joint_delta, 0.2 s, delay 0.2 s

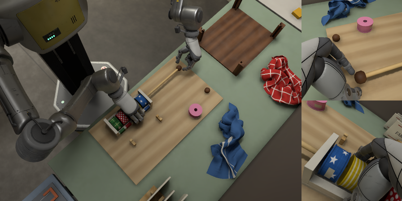R joints 83 30 -113 126 27 -80 136, 494 29 30, 0 9 -100, 100 -1 0, 78, tips 11 4 134, 25 98 136, 7 99 135, -11 99 131. L joints 50 93 -90 127 40 -17 88, 495 336 56, -16 -48 -87, -98 0 18, 18, tips 15 -26 133, 17 -72 135, 7 -48 69, -11 -46 62. Torso joints 760. Base. Camera 798 -164 1093, -25 24 -94, 69 72 0

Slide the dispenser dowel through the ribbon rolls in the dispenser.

R499499499499499500501485t503554488i498468497m499483498r500491500 L505501421423587743481501t500500501i500498500m500501506r500502509 B500500500
